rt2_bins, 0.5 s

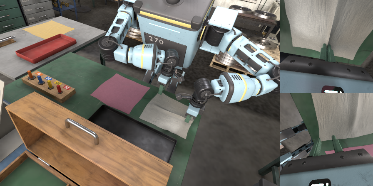R 286 99 43, -1 -2 -100, 100 0 -1, 36. L 384 288 14, 1 -1 -100, -100 -1 -1, 2. Base. Camera 972 252 634, -68 -28 -68, -47 87 11

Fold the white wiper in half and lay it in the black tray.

0 195 129 123 130 130 128 144 128 128 128 128 128 128 249 128 128 128
